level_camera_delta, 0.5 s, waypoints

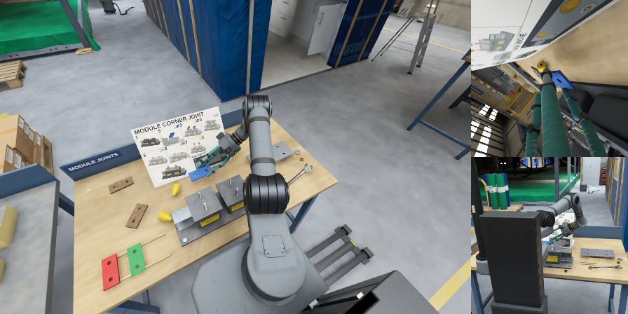R -154 735 566, -75 53 -40, 46 85 26, 60. Base. Camera 1635, 0 76 65, 100 0 0

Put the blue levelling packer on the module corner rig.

R498500499500500500487 B500601502
